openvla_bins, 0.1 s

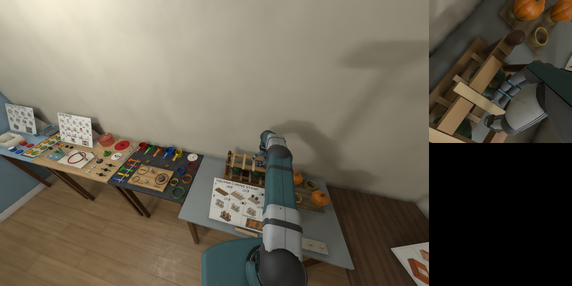R 296 137 1046, -60 54 59, 73 68 12, 27, tips 15 25 125, 23 68 126, 6 68 125. Base. Camera 1033, 0 -73 -68

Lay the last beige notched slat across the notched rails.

128 126 126 128 128 128 73 128 128 128 128 128 128 128 128 128 128 128 128
